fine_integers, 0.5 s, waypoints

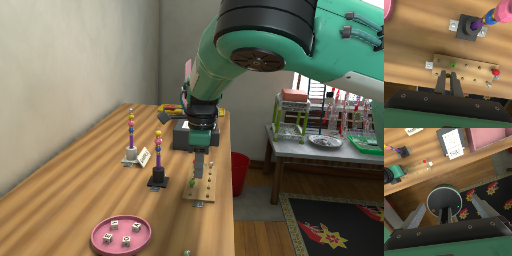R 479 -139 352, 0 0 -100, 0 -100 0, 110. L 571 107 61, 0 -1 -100, 18 -98 1, 11. Base. Camera 413 770 414, 25 -91 -33, -96 -28 5
47927,-13937,35154,31379,-16,-15,11000,57067,10727,6107,31189,2850,-91,1148,0,0,0

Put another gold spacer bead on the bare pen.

47930,-13945,35154,31375,-16,-6,11000,62605,10281,15722,31262,2846,-74,838,21,-6,-1
